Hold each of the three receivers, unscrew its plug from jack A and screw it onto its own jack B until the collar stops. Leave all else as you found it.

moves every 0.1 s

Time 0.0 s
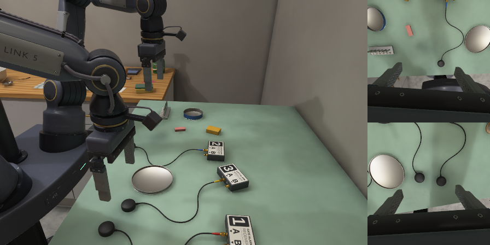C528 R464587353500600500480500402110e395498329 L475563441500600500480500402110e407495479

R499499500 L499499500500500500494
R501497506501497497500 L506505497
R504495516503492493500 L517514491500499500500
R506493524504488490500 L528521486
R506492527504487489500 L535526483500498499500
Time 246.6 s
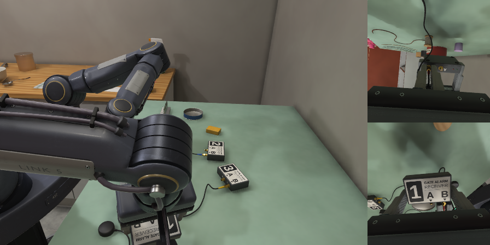C528 R485592329487591538405500469084e415524304 L476587331529541413595500532008e472546457

L499499501
hold
L499499501503505490500
L499499501509514471500
L499499501513520458500
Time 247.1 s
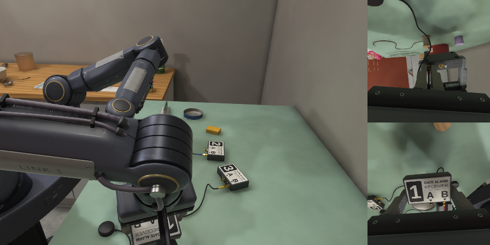C528 R485591329487591538405500469084e415524304 L476587331528541413594472518008e470541456

L499499501514521454500
L499499501514521454500
L500499501515521454500
L500499501515521454500
L499499501514521454500
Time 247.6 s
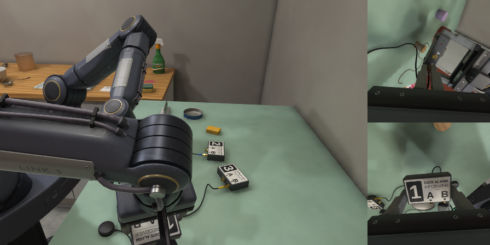C528 R485591329487591539405500469084e415524304 L476587331528541413538412471008e461526451

L500499501514522454500
L500499501514521455500
L500499501514521454500
L499499501515521454500
L499499501515521454500
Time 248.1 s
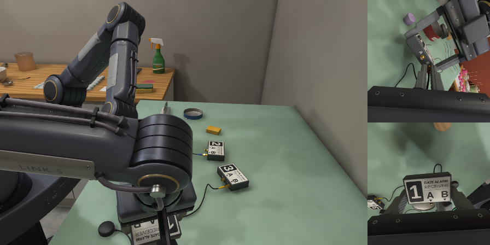C528 R485591329487591539405500469084e415524304 L476587331528541413449430450008e454517446

L500499501514521454500
L500499501514522454500
L500499501514521455500
L500499501514521454500
L499499501514521454500
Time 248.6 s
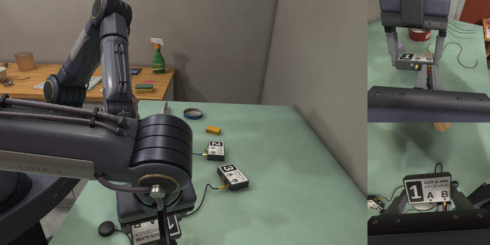C528 R485591329487591538405500469084e415524304 L476587331528541413404510473008e446511439

L499499501514522453500
L499499501514521454500
L499499501515521454500
L499499501515521455500
L500499501514522454500
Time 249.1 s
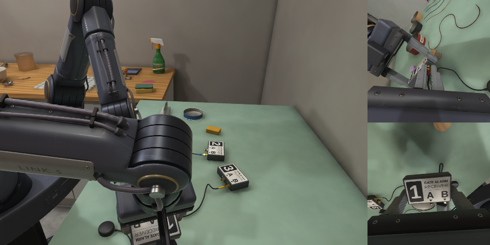C528 R484591329487591539405500469084e415524304 L476587331528541414445581521008e435506431

L500499501514522454500
L499499501511516465500
L499499501505508482500
hold
hold
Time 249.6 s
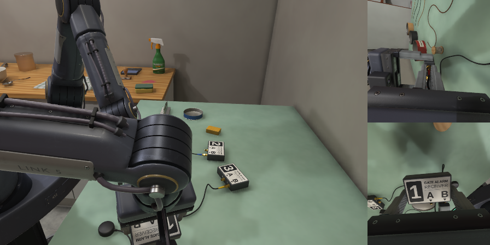C528 R485592329487591538405500469084e415524304 L476587331528541413487591539008e429505425

hold
L499499501500500500510
L499499501500500500507
hold
hold
hold
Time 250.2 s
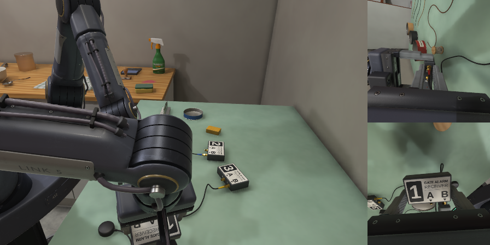C528 R484592329487591538405500469084e415524304 L476587331528541413487591539017e429505425

hold
L499499501497495510500
L499499502491486530500
L499499502486479543500
L499499503485477548500
